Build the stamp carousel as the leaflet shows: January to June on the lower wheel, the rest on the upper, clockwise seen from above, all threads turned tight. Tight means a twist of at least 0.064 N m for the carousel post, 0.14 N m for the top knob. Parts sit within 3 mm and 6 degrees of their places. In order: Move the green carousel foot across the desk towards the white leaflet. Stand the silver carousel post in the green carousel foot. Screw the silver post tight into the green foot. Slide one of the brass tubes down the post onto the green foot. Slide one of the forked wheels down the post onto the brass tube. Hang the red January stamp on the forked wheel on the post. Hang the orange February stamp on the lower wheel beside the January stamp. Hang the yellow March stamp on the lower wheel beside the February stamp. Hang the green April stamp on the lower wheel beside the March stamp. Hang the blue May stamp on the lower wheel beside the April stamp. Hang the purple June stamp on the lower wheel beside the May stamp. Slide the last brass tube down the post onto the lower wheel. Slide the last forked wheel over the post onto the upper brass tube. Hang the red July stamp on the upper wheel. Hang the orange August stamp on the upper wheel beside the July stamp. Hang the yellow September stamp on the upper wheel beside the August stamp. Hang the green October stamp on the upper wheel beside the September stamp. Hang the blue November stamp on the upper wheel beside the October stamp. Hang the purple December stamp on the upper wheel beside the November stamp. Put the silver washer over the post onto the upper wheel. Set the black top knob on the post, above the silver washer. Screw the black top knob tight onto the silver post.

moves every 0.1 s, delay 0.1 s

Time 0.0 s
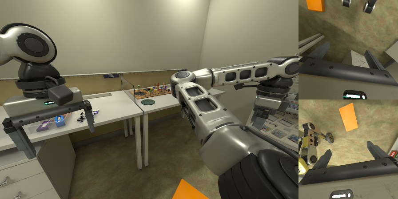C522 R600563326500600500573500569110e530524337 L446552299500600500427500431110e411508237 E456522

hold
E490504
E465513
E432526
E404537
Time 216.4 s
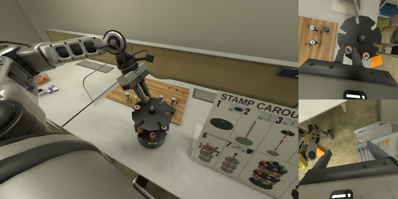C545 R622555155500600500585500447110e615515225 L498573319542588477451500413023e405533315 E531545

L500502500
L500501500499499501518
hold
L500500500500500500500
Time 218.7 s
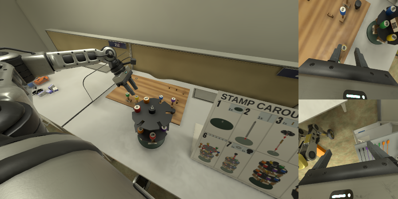C545 R622554155500600500585500447110e615515225 L480593355547588490480499402041e401536312 E531545

L499520504
L500512501500499500500
L500505500500499500500
hold
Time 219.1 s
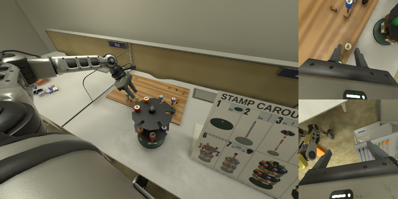C545 R622554155500600500585500447110e615515225 L479600357548588492484500401041e402537313 E531545

hold
L500500500
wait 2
L502503499
L503507499
L505511499
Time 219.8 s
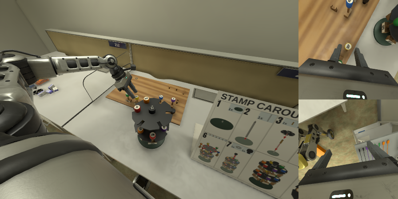C544 R622554155500600500585500447110e615515225 L479601357548588492484500401041e402537313 E531545

L506513500
L505510500
L503506500
hold
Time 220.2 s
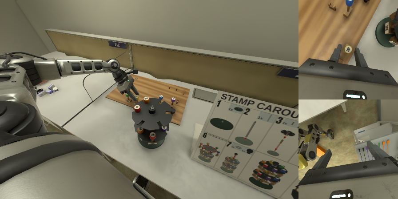C545 R622554155500600500585500447110e615515225 L482605357548588492484500401041e404539314 E531545

hold
L500500500500500500460
hold
hold
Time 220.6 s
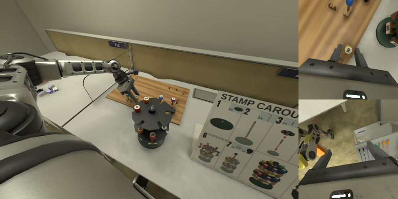C545 R622554155500600500585500447110e615515225 L482606356548588492484500401029e404539314 E531545

hold
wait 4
L500491500
L500481499500501500500
L503474497500503500500
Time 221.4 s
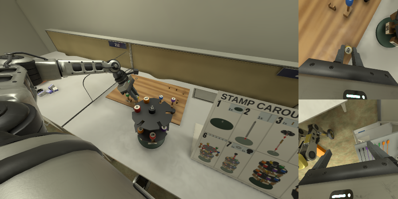C545 R622554155500600500585500447110e615515225 L482605356548588492484500401023e404539314 E531545

L509472494500506500500
L518475487500510500500
L526479481500513500500
L532479477500515500500
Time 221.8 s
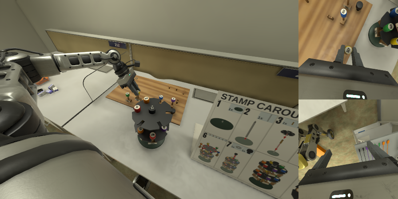C545 R622554155500600500585500447110e615515225 L486593353547588488475500403023e404537315 E531545

L536478475500516500500e520495516
L537477473500516500500
L537477473499516500500
L536477473499517500500
